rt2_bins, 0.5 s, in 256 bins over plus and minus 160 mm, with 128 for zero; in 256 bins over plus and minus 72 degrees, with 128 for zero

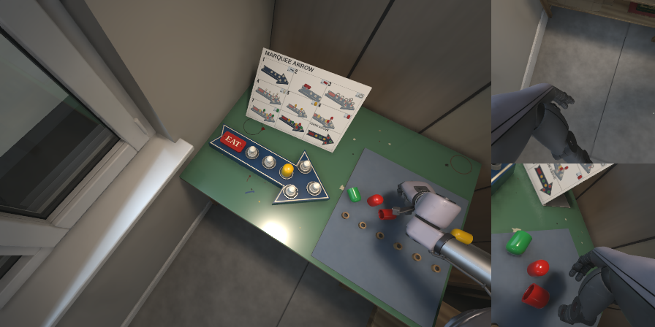R 228 -587 934, -29 -23 -93, 89 -42 -17, 53, tips 15 13 124, 24 80 125, 5 81 125, -11 40 66, -27 37 60. L -168 256 660, -79 -9 -61, -61 -3 79, 96, tips 15 12 123, 26 -105 124, 5 -106 125, -16 -106 122, -40 -102 103. Base. Camera 214 -15 1733, 35 -10 -93, -27 -96 0

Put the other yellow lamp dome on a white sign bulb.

0 74 51 113 121 138 116 114 128 128 128 128 128 128 128 128 128 128 128 128 128 128 128 128 128 128 128 128 128 0 128 128 128 128 128 128 128 128 128 128 128 128 128 128 128 128 128 128
